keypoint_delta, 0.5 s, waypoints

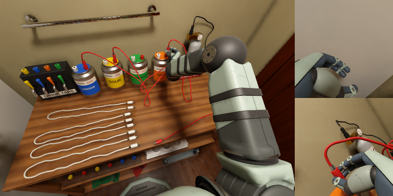R 117 360 655, -50 3 86, 86 -1 50, 10, tips 15 30 103, 20 53 105, 5 52 105, -8 36 47. L -607 408 216, -32 40 86, 89 -18 42, 27, tips 13 -20 104, 20 -59 105, 5 -59 106, -8 -34 55. Base. Head -16 50. Camera 583, 0 77 64, 100 0 0

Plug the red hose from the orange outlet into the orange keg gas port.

R500505498509507505491505495t497522489i498486495m500487493r500499501 L500501501504498502496500499t499501500i500500500m500498499r500500500 B500500500
